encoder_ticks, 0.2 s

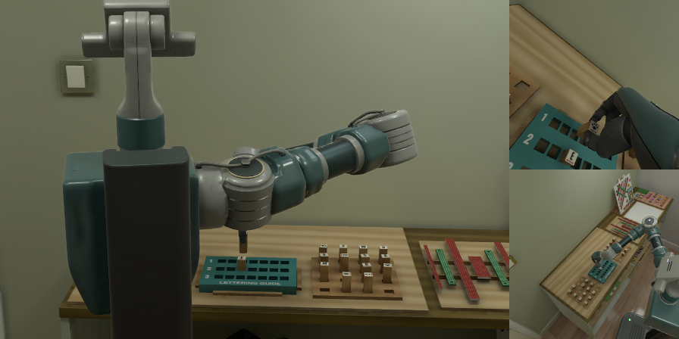R joints 106 64 -123 121 -134 62 -94, 520 -242 95, 2 0 -100, 97 -23 2, 5, tips 15 32 124, 16 59 126, 7 45 63, -10 42 56, -22 42 51. Torso joints 660. Base. Camera -1240 45 830, 94 -17 -31, -17 -98 0
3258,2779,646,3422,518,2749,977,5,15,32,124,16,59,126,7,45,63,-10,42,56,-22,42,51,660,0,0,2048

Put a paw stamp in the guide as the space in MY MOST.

3219,2772,641,3414,467,2732,1013,0,17,45,120,18,46,121,7,45,63,-10,42,56,-22,42,51,661,0,0,2048
